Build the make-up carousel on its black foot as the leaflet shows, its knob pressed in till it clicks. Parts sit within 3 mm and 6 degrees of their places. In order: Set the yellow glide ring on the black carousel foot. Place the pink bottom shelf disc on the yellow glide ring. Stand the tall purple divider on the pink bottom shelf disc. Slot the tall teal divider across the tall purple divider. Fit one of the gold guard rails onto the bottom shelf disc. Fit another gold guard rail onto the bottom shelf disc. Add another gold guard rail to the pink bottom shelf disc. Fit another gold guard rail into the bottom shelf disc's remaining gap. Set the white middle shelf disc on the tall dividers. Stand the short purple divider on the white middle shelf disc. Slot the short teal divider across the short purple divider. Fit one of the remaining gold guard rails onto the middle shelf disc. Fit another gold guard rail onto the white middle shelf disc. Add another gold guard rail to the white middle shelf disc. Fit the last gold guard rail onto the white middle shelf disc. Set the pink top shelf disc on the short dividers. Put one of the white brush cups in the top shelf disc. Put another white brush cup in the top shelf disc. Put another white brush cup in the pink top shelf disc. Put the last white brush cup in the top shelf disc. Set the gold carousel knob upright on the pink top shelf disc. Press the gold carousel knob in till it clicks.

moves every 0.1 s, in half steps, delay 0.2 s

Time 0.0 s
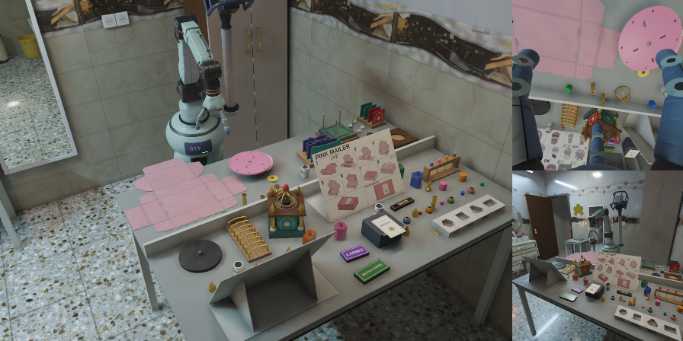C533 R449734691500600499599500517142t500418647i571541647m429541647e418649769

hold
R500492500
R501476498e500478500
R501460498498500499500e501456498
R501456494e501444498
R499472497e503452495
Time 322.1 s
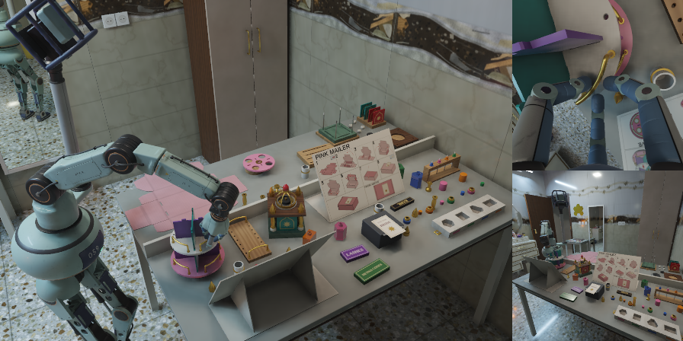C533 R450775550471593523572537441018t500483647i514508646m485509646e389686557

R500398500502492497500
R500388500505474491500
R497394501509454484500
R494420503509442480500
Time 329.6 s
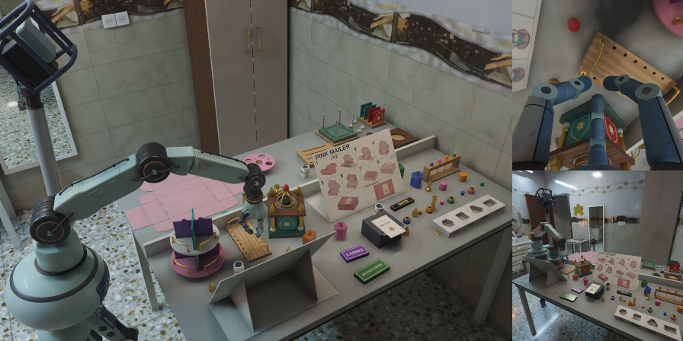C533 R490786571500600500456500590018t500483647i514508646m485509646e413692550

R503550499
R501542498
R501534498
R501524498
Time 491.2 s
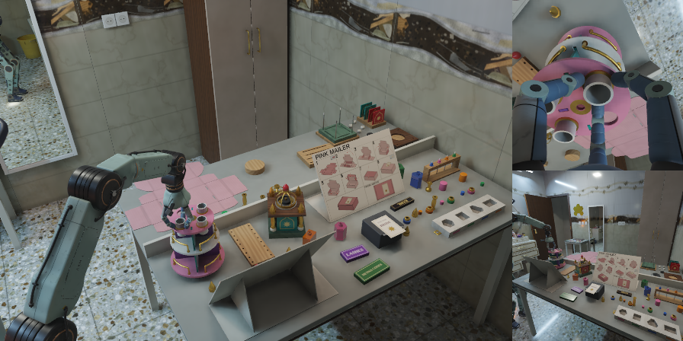C533 R425756555500600500421500561041t500472647i525514647m476515646e393664480

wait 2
R503474495500502500500t500498500i501501500m498501500
R510448483500504500500
R529438452500510500500i501501500
R548442422498518499500
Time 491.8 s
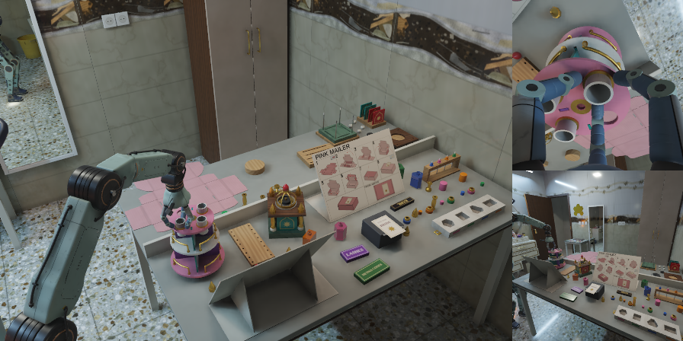C533 R425754554500600500421500562046t500469647i527515647m473515646e392663479

R562458402498524499500
R568474394500526500500
R564486398499524502500
R557490410497520501500
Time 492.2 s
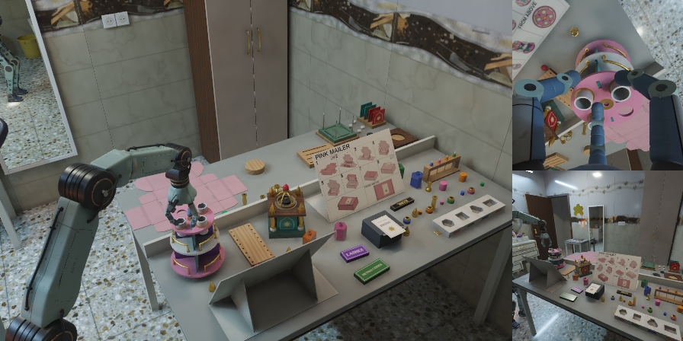C533 R435742539500600500429500571049t500468647i528516647m472516646e393654468

R546494425498518499500
R541494436498516499500
R533496450498512499500
R524498461498508499500
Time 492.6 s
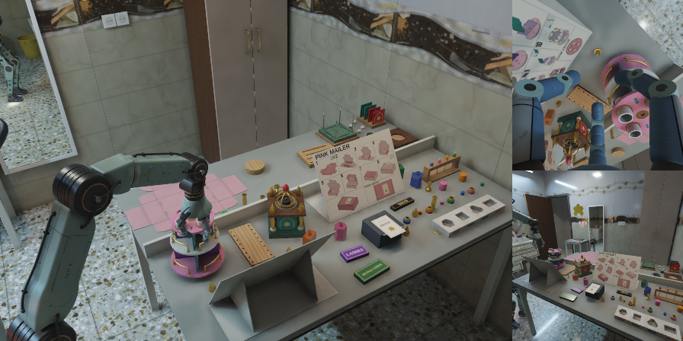C533 R448740520500600500442500581049t500468647i528516647m472516646e396648457

R513500480
hold
R500500500
hold
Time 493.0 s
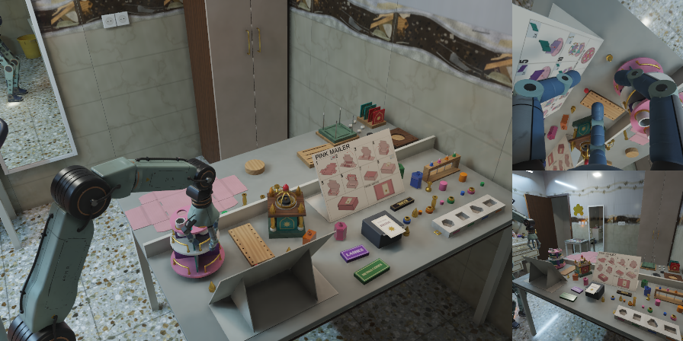C533 R453739511500600500447500585049t500468647i528516647m472516646e396647453

hold
B501502505
B504507514
B506512524
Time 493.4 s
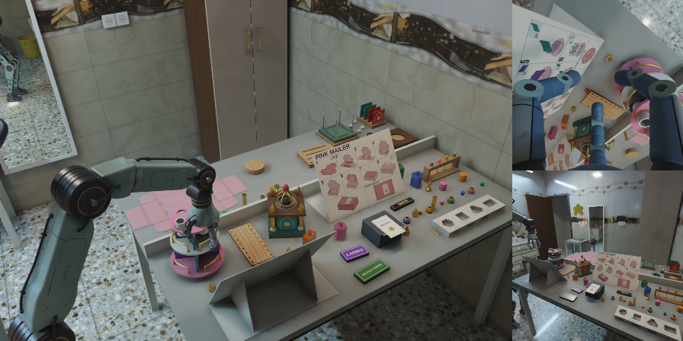C533 R453739511500600499447501585049t500468647i528516647m472516646e396647453

B508517533
R498500503 B510521542
B512524549
B514528557
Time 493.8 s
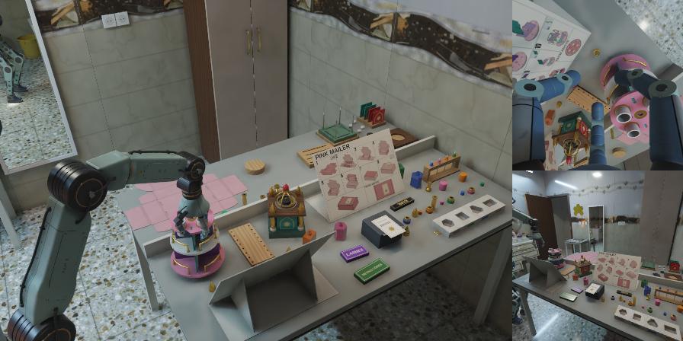C533 R443739524500600499440501580049t500468647i528516647m472516646e392647460

B515531563
B515534568
B516536573
B517537574
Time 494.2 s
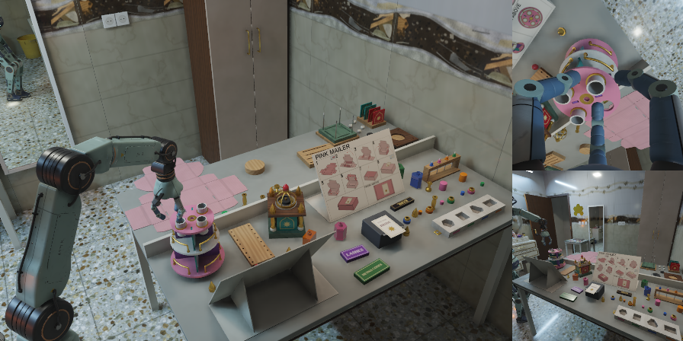C533 R417739549500600499427501568049t500468647i528516647m472516646e380647476

B518539577
B517538576
B517537575
B516535571
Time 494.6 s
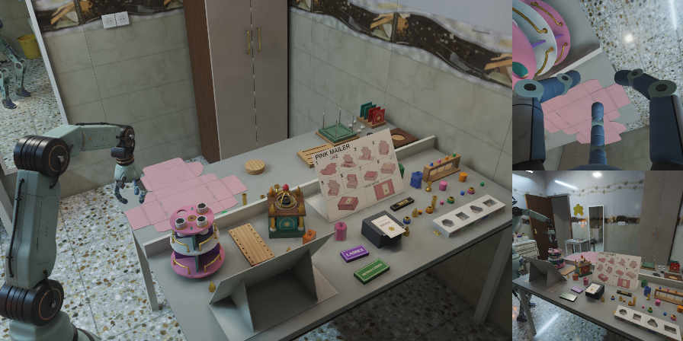C533 R378739574500600499413501549049t500468647i528516647m472516646e358647494

B515534568
B514532563
B514529559
B512525552
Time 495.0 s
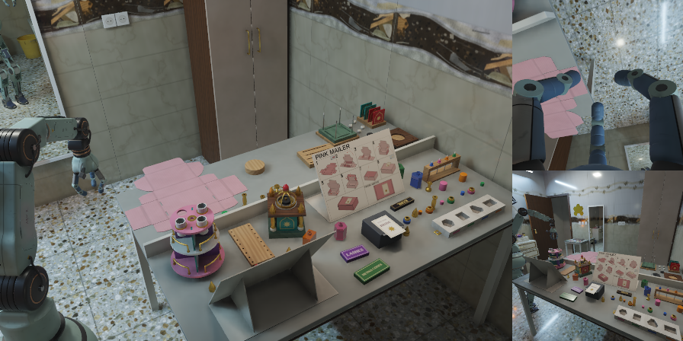C533 R337739589501600499404501529049t500468647i528516647m472516646e335647506

B510521542
B508517534
B506512525
B504507516
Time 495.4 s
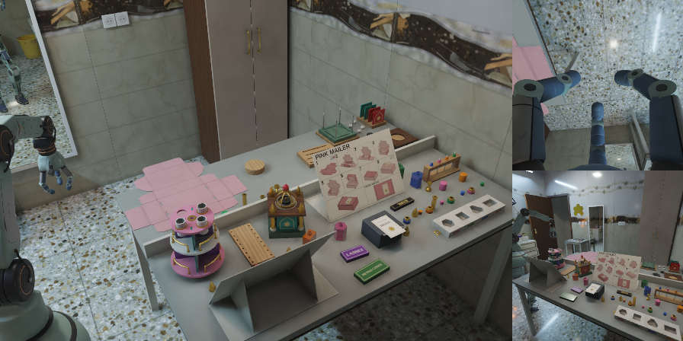C533 R307739593501600500401501515049t500468647i528516647m472516646e316647512

hold
B503501500
B506502498
B511504497
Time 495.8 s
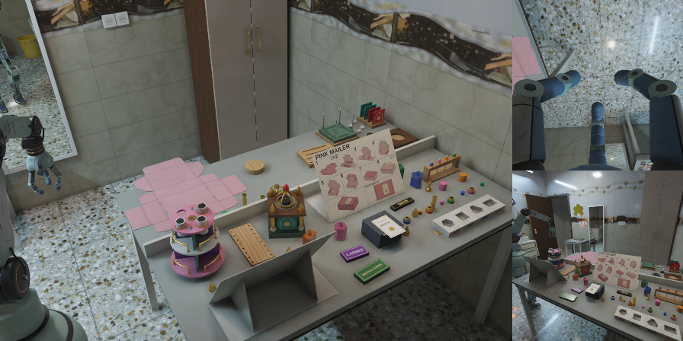C533 R299739594501600500401501511049t500468647i528516647m472516646e309647513

B516506496
B520507495
B524508494
B528510493
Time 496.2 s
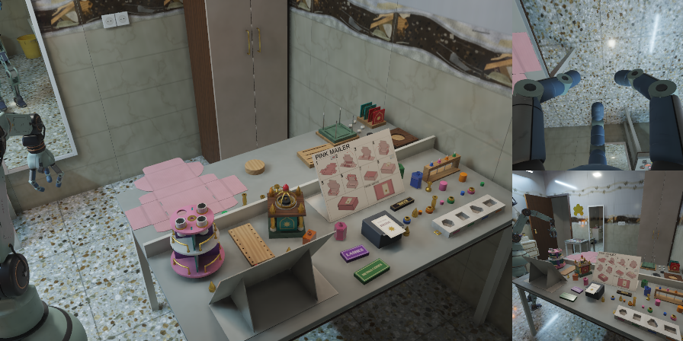C533 R297739599501600500401501512049t500468647i528516647m472516646e308647517

B532511492
B536512491
B540513489
B543515488
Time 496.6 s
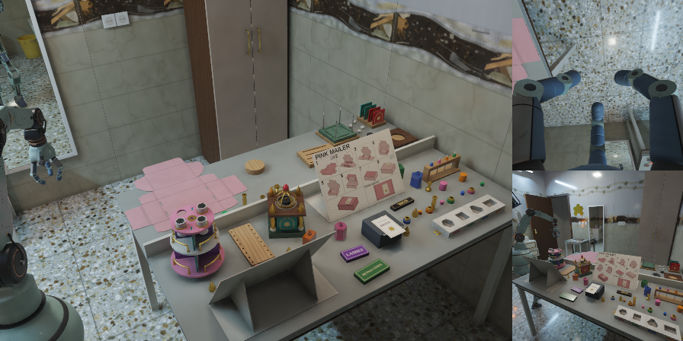C533 R294739611501600500401501514049t500468647i528516647m472516646e302647528

B547516488
B550517488
B554518486
B556518485
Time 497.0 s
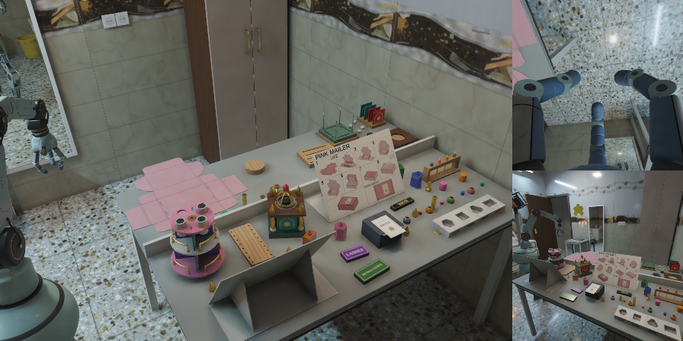C533 R289739630501600500402501518049t500468647i528516647m472516646e295647546

B558519485
B561520484
B563521483
B565522483
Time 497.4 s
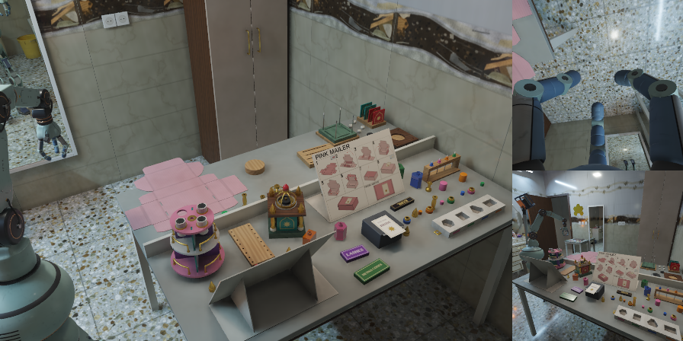C533 R284739655500600500402500522049t500468647i528516647m472516646e286647570

B566522483
B568522483
B568523483
B568523482
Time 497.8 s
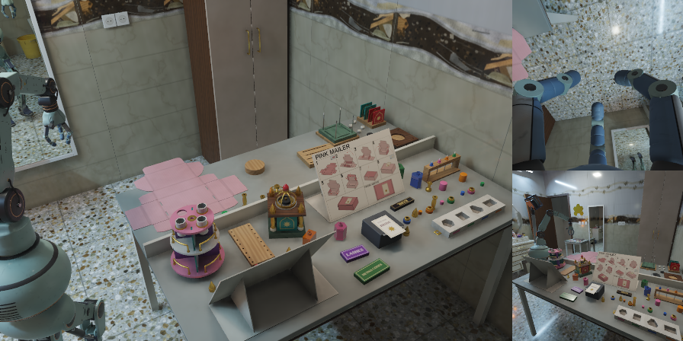C533 R280739683501600500404501527049t500468647i528516647m472516646e278647599

B569523482
B569523482
B569523482
B570522482
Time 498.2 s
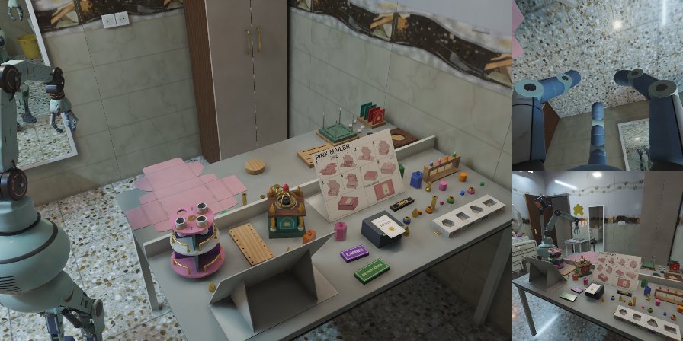C533 R276739714500600500405501533049t500468647i528516647m472516646e270647629

B570523482
B569523482
B567522483
B565521483
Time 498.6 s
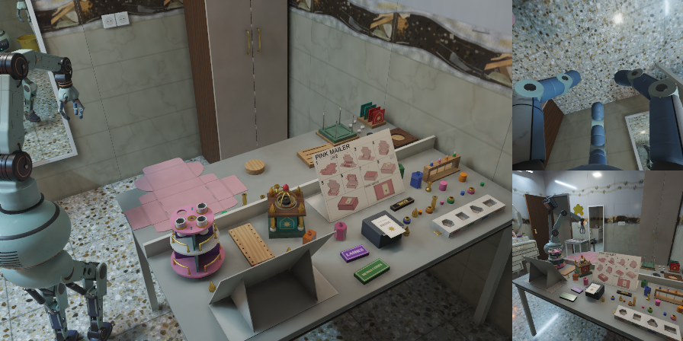C533 R275739745500600500407501538049t500468647i528516647m472516646e264647660

B564521483
B562521484
B559520485
B556519485
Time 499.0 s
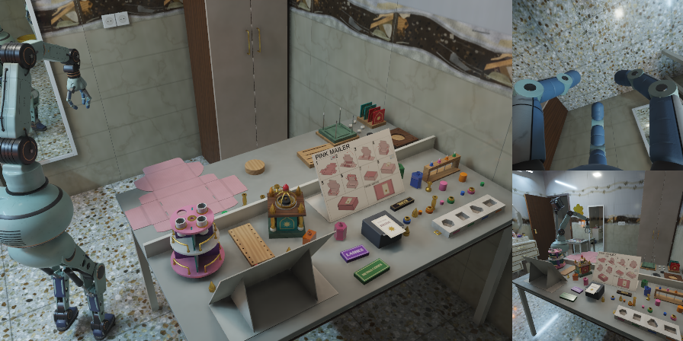C533 R276739773500600500410500543049t500468647i528516647m472516646e260647690

B553518486
B550517487
B547515488
B544514489
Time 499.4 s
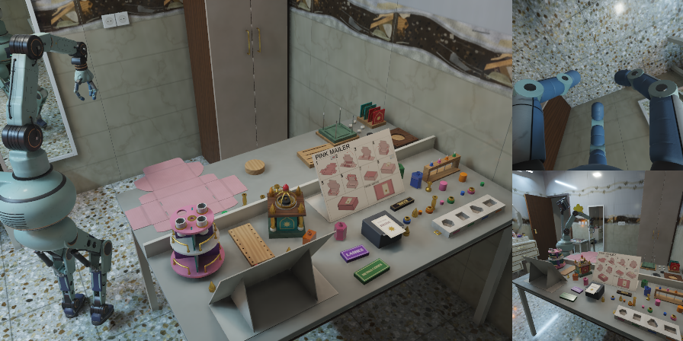C533 R277739798500600500412501547049t500468647i528516647m472516646e257647716

B540514489
B536513490
B532511492
B529510493
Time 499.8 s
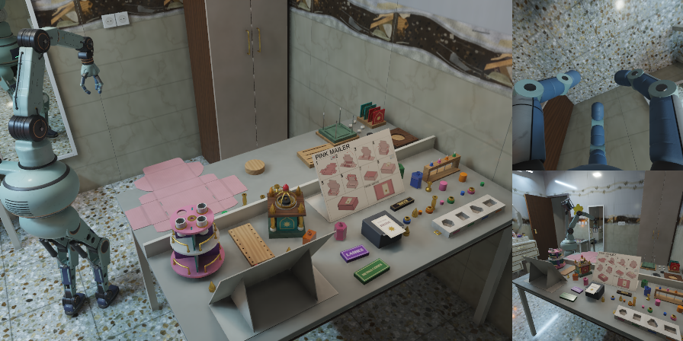C533 R279739816500600499413501550049t500468647i528516647m472516646e256647736

B524508494
B520507494
B516505496
B512504497
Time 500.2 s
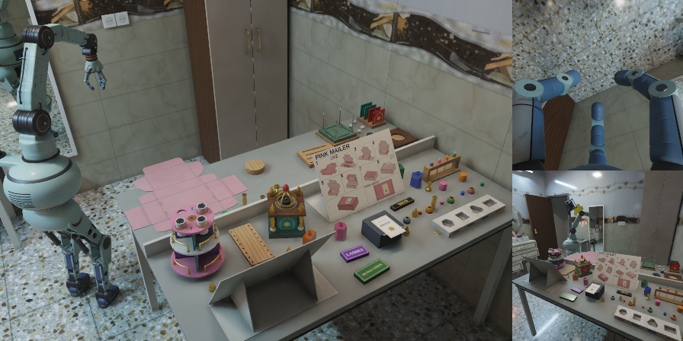C533 R280739828500600499414501551049t500468647i528516647m472516646e256647749

B507502498
hold
hold
hold
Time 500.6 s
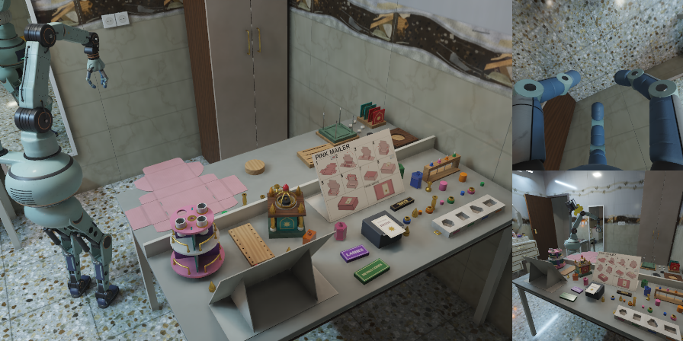C533 R281739833500600499415501552049t500468647i528516647m472516646e256647755

hold
hold
hold
hold
